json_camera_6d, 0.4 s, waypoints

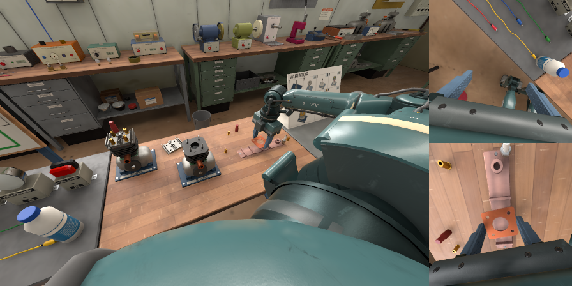R 203 -12 641, -1 70 72, 49 63 -60, 62. L -532 209 128, 1 71 70, 61 -56 56, 110. Base. Head -40 45. Camera 497, 0 -71 -71
{"right": {"position": [0.203, -0.012, 0.641], "rotation": [0.872, -0.343, 0.348, 0.489, 0.630, -0.604], "gripper": 0.062}, "left": {"position": [-0.532, 0.209, 0.128], "rotation": [-0.789, -0.430, 0.440, 0.615, -0.557, 0.558], "gripper": 0.110}, "base": [0.000, 0.000, 0.000], "head": [-0.700, 0.785]}

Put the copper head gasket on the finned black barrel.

{"right": {"position": [0.120, -0.024, 0.576], "rotation": [0.899, -0.306, 0.315, 0.439, 0.640, -0.631], "gripper": 0.060}, "left": {"position": [-0.532, 0.209, 0.128], "rotation": [-0.787, -0.435, 0.438, 0.617, -0.553, 0.560], "gripper": 0.110}, "base": [0.000, 0.000, 0.000], "head": [-0.699, 0.785]}
